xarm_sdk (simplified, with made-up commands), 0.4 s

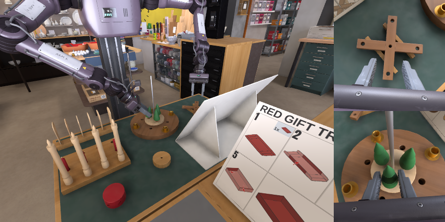R 388 3 73, 23 64 -74, 94 -34 0, 30. L 383 334 83, 36 -36 -86, -71 -71 0, 46. Base. Camera 1028 -288 483, -73 46 -50, 54 84 -3
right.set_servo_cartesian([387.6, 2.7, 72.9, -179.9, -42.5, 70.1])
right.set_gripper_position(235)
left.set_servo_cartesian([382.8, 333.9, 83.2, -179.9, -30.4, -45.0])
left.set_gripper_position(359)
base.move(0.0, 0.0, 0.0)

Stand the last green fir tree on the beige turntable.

right.set_servo_cartesian([389.1, -1.8, 71.2, -180.1, -42.2, 70.1])
right.set_gripper_position(0)
left.set_servo_cartesian([383.1, 333.7, 83.1, -179.9, -30.4, -45.0])
base.move(0.0, -0.1, 0.0)
